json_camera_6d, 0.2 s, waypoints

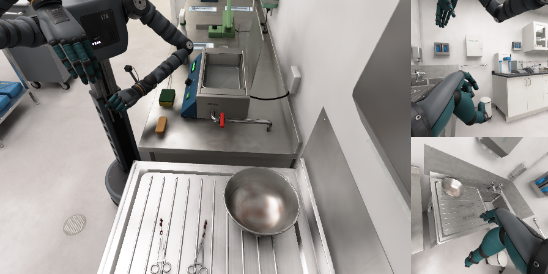R -296 -175 615, 0 69 72, 66 54 -52, 96, tips 15 -12 123, 21 106 124, 4 106 125, -13 107 122, -28 104 102. L -390 -104 992, -73 68 6, -1 -11 99, 20, tips 16 -23 106, 17 -71 108, 6 -43 74, -10 -40 66, -22 -39 59. Camera 1642, 0 -69 -72
{"right": {"position": [-0.296, -0.175, 0.615], "rotation": [0.748, -0.477, 0.461, 0.664, 0.542, -0.515], "gripper": 0.096, "thumb": [0.015, -0.012, 0.123], "index": [0.021, 0.106, 0.124], "middle": [0.004, 0.106, 0.125], "ring": [-0.013, 0.107, 0.122], "little": [-0.028, 0.104, 0.102]}, "left": {"position": [-0.390, -0.104, 0.992], "rotation": [-0.685, -0.723, -0.089, -0.015, -0.108, 0.994], "gripper": 0.020, "thumb": [0.016, -0.023, 0.106], "index": [0.017, -0.071, 0.108], "middle": [0.006, -0.043, 0.074], "ring": [-0.010, -0.040, 0.066], "little": [-0.022, -0.039, 0.059]}}

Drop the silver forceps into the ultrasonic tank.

{"right": {"position": [-0.296, -0.175, 0.615], "rotation": [0.748, -0.477, 0.462, 0.664, 0.542, -0.516], "gripper": 0.096, "thumb": [0.015, -0.012, 0.123], "index": [0.021, 0.106, 0.124], "middle": [0.004, 0.106, 0.125], "ring": [-0.013, 0.107, 0.122], "little": [-0.028, 0.104, 0.102]}, "left": {"position": [-0.378, -0.126, 0.993], "rotation": [-0.640, -0.767, 0.039, 0.124, -0.054, 0.991], "gripper": 0.020, "thumb": [0.016, -0.023, 0.106], "index": [0.017, -0.071, 0.108], "middle": [0.006, -0.043, 0.074], "ring": [-0.010, -0.040, 0.066], "little": [-0.021, -0.039, 0.059]}}
